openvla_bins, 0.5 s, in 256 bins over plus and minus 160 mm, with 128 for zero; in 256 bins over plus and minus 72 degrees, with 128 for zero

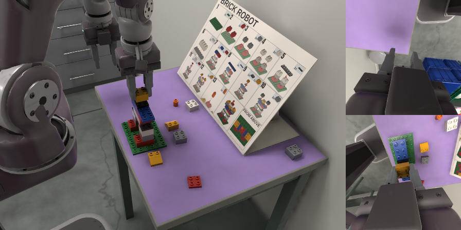R -82 -58 805, -1 74 67, 94 -23 27, 30. L -198 -159 946, -1 75 66, -93 23 -28, 41. Base. Camera 649, 2 -75 -67

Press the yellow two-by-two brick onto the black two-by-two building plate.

128 129 129 128 128 128 0 128 128 128 128 128 128 112 128 128 128
